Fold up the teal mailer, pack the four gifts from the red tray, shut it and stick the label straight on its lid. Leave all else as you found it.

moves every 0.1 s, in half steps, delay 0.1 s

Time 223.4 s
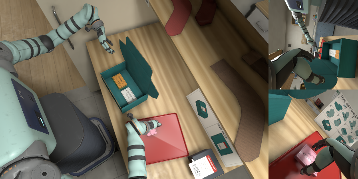C567 R522722290500600499595500530069t512499604i518580605m503580605e497656211 L468678389560578482489530595060t512497605i518424605m503424605e381672389

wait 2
Rt500503500i500496500m500497500
Rt500508500i500491500m500492500
Rt500512500i500487500m500488500
Rt500511500i500493500m500488500
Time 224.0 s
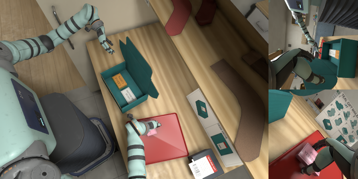C567 R522723290500600499595500530063t513501605i518576605m503578605e497657211 L468678389560578482489530595060t512497605i518424605m503424605e381672389

Rt500504500m500499500
Rt501507500i499496500m500501500
Rt501510500i499493500m500500499
hold
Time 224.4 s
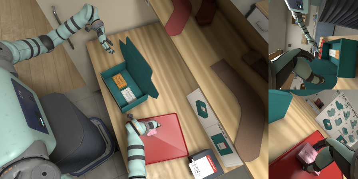C567 R522723290500600499595500530051t513507605i518571605m503572605e497657211 L468678389560578482489530595060t512497605i518424605m503424605e381672389

Rt500511499i500491499m500496499
hold
hold
R500478498
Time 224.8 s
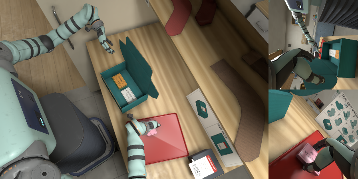C567 R522723290500600499595500530050t512508605i518570605m503571605e497657211 L468678389560578482489530595060t512497605i518424605m503424605e381672389

R500456498500498500500
R498436500
R498420500500498500500
R495414505500496500500
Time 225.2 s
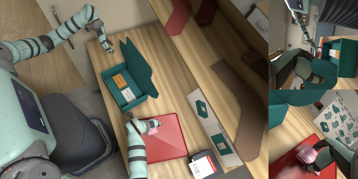C567 R522713290500600500595500531050t512508605i518570605m503570605e498653210 L468678389560578482489530595060t512497605i518424605m503424605e381672389

R488416513500496500500e520458506
R475430528500494500500
R461448545500490500500
R450466562500488500500
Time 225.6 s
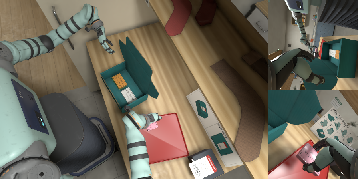C567 R518697295500600500593500536050t512508605i518570605m503570605e502645211 L468678389560578482489530595060t512497605i518424605m503424605e381672389

R444478572500488500500
R441484576500488500500
R443488578500488500500
R448496579500488502500
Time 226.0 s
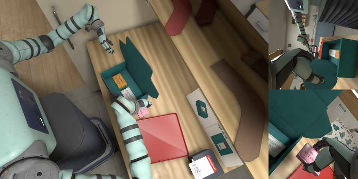C567 R506693311500600499590500544050t512508605i518570605m503570605e504648226 L468678389560578482489530595060t512497605i518424605m503424605e381672389

R452504580500490502500
R458512577502492500500e487512581
R462518570502492500500
R468526558
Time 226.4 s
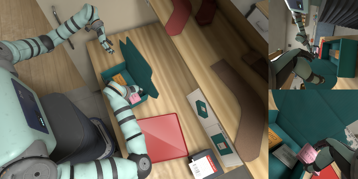C567 R497695329500600499586501550050t512508605i518570605m503570605e502652244 L468678389560578482489530595060t512497605i518424605m503424605e380672389

R475530544502496500500
R486520521502498500500
R495506503
R499498496
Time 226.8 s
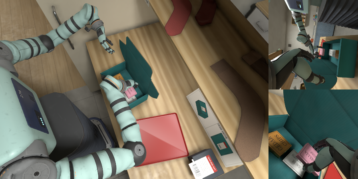C567 R492700337500600499585501552050t512508605i518570605m503570605e498655254 L468678389560578482489530595060t512497605i518424605m503424605e380672389

hold
hold
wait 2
R501498496
hold
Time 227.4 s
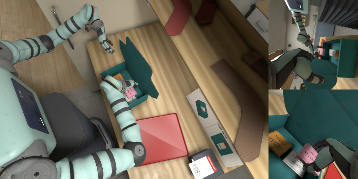C567 R492700337500600500585500552050t512508605i518570605m503570605e498655254 L468678389560578482489530595060t512497605i518424605m503424605e380672389

R499496496
hold
hold
R499524496
R499552496
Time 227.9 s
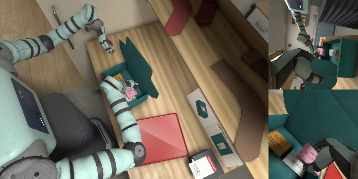C567 R492700337500600500585500552050t512508605i518570605m503570605e498655254 L468678389560578482489530595060t512497605i518424605m503424605e380672389

R500560498
R499558496
R499546496
R497534497e493508504
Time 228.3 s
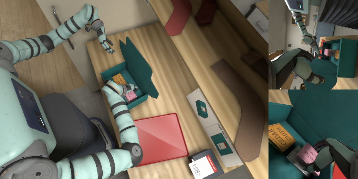C567 R492713337500600500585501552050t512508605i518570605m503570605e495661253 L468678389560578482489530595060t512497605i518424605m503424605e380672389

R498524498
R500516498t501509500i500494500m500498501
R500506498t500503500i500498500m500499500
R499500496t500499500i500501500m500501500
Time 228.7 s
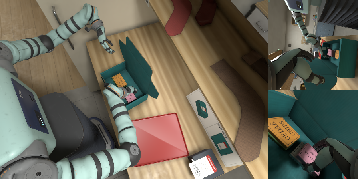C567 R492720337500600500585500552050t512508605i518570605m503571605e493663253 L468678389560578482489530595060t512497605i518424605m503424605e380672389

Rt500499500i500501500
Rt500498500i500502500m500502500
Rt500497500i500502500m500503500
Rt500494500i500507500m500506500
Rm500506500
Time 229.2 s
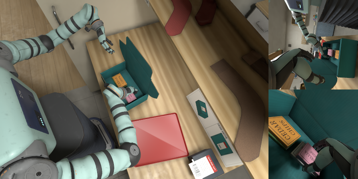C567 R492720336500600500585500552056t512505605i518573605m503573605e493663253 L468678389560578482489530595060t512497605i518424605m503424605e380672389

hold
hold
hold
hold
R500470498
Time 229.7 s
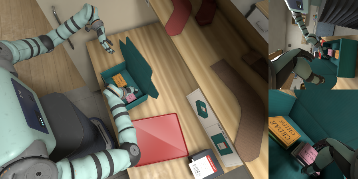C567 R492720336500600500585500552066t512500605i518578605m503578605e493663253 L468678389560578482489530595060t512497605i518424605m503424605e380672389

R500440498
R500420498
R500410498500498500500t501502500i500497500m500497500e523462503
R503414493501490496500t501504500i499496500m500498500
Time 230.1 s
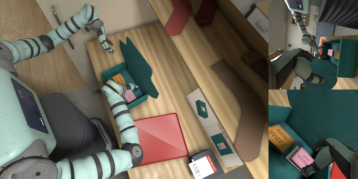C567 R492707336500600500585500552066t512500605i518578605m503578605e496660253 L468678389560578482489530595060t512497605i518424605m503424605e380672389

R508426490504480491500t501513501i499490501m501495500
R515448482507464486500t500501500i500498500m500499500
R519468475509452484500i500501500
R521476473510446481500m500501500
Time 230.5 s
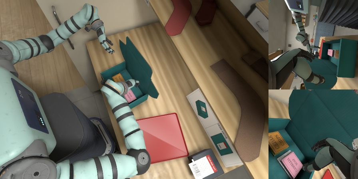C567 R495693334507600505572491569054t513507605i518572606m503575605e501652248 L468678389560578482489531595060t512497605i518424605m503424605e380672389

R521478473512442479500
R523480472512442479500i500501500
R523480472512444479500e513452428
R523480472512444479500e511444436
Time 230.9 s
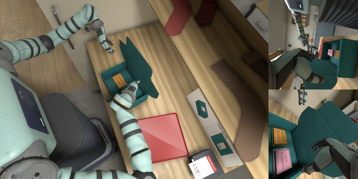C567 R500689329518597518534476591060t513503605i518575605m503576605e505645231 L468678389560578482489530595060t512497605i518424605m503424605e380672389

R525480474510442479500e506442445
R525480474510442481500e505434460
R523480472510442481500e507414478
R525482474512442479500e509392504
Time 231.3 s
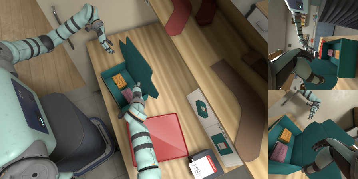C567 R506685324521591535488467594060t513503605i518575605m503576605e507632218 L468678389560578482489530595060t512497605i518424605m503424605e380672389

R527480476512444481500e507384531
R529478473510444481500
R529478473510444479500
R527480474510442479500
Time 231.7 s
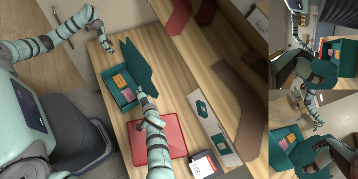C567 R511680319516584552445464575060t513503605i518575605m503576605e508610221 L468678389560578482489530595060t512497605i518424605m503424605e381671389

R525482476508446480500
R517490484503466487500
R505496495
R500496498
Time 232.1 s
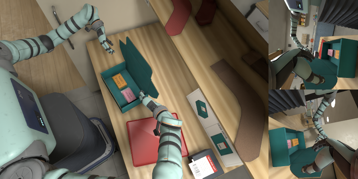C567 R516678315508579560421468552060t513503605i518575605m503576605e508604226 L468678389560578482489530595060t512497605i518424605m503424605e380672389

hold
hold
hold
R498498500
R498498502
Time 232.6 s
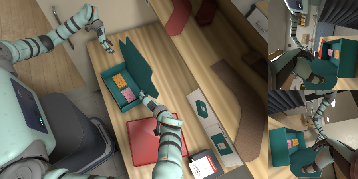C567 R515678315508580560421468552060t513503605i518575605m503576605e508604227 L468678389560578482489530595060t512497605i518424605m503424605e380672389

hold
hold
hold
R514498509 L517496511
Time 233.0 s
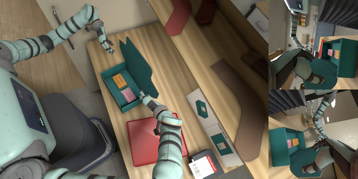C567 R516678316508580560421468553060t513503605i518575605m503576605e508604227 L468678389560578482489530595060t512497605i518424605m503424605e380672389

R531498520502500500500 L536496523498500502500
R536498525 L545498527
R534498525502500498500 L542498524
R518496525 L533496509500500500500
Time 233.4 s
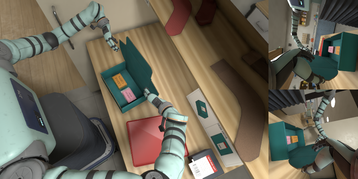C567 R522678320508579561421468552060t513503605i518575605m503576605e509606232 L476678394559578481489531594060t512497605i518424605m503424605e388668390

R499496523 L525494492
R487494523 L520494479500500500500
R482496522500504498500 L515496474500498500500
R485498516500516498500 L507498478502486500500
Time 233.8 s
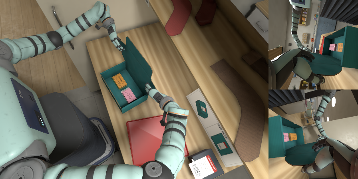C567 R522678326509579561421469552060t513503605i518575605m503576605e509608237 L482678392559579480489532594060t512497605i518424605m503424605e394665389

R489496506502528500500 L499498486502472500500
R488496501502532500500t500502500 L494496489502466498500
R485496497502534498500 L493496487502466498500
R483496498500534500500t501504500 L493496485500466500500t501493501i500503500m500502500e472540477
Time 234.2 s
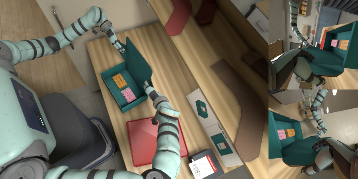C567 R521678327522579558433469567063t512500604i518575605m504576605e509608232 L482678390562579494471530591063t512500604i518424605m504424605e389671386

R484496500498534500500t501505500 L493498485498466500500t501489501i500506500m500504500e476538477
R484498501498534500500t501505501 L493498485498466502500t501486500i500508500e476530477
R482496502498534502500t501505501 L495496485498466502500t501489500i500504500
R482496502499534504500 L496496482498466502500t501502500i500495500m500497500
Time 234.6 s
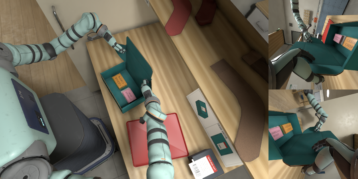C567 R518678327535579550452470582062t512501604i518575605m504576605e509614224 L480678388560579509448530580051t512493605i518431605m504428605e383679382

R482496502497536505500e493580479 L496496480499466504500t500506500
R482496504497536505500 L496496480497464505500t500507500
R482496504499530506500t501502500i500498500m500497500 L496496480495468503500t500501500i500499500m500501500
R482492502506512507500t500507500i500496500 L492492483489488498500t501490500i500505500m500503500
